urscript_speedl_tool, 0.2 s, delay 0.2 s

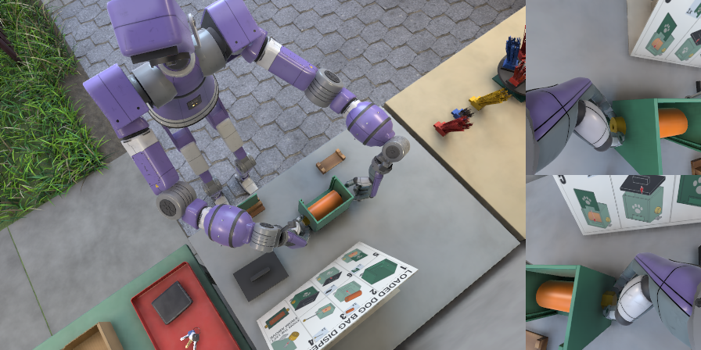R 51 1148 286, 32 56 77, 44 63 -64, 10, tips 15 30 124, 15 66 125, 6 45 63, -10 43 56. L 197 1148 388, -88 47 -4, -40 -71 58, 12, tips 16 -28 124, 16 -67 125, 7 -43 72, -10 -40 64. Base. Camera 2037, -7 93 37, 100 7 0

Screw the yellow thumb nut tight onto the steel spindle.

speedl(in_tool([0.000, 0.000, 0.000, 0.00, 0.00, 0.00]), a=5) # right
rq_move(255) # right
set_thumb([0.000, 0.000, 0.000]) # right
set_index([0.000, 0.000, 0.000]) # right
set_middle([0.000, 0.000, 0.000]) # right
set_ring([0.000, 0.000, 0.000]) # right
speedl(in_tool([0.001, 0.004, 0.000, 0.39, 0.00, 0.42]), a=5) # left
rq_move(255) # left
set_thumb([0.000, 0.000, 0.000]) # left
set_index([0.000, 0.000, 0.000]) # left
set_middle([0.000, 0.000, -0.009]) # left
set_ring([0.000, 0.000, -0.014]) # left
set_base([0.000, 0.000, 0.00])
